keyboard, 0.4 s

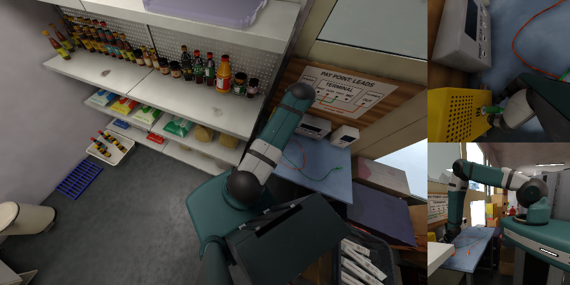R 443 824 632, 5 35 94, 60 74 -31, 13, tips 13 27 123, 15 67 125, 7 44 68. Base. Camera 867, 0 86 51, 100 0 0

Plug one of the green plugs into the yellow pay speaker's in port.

> a1 s2 k1 q1 l1 x1 thumb 1 0 1 middle 0 1 3
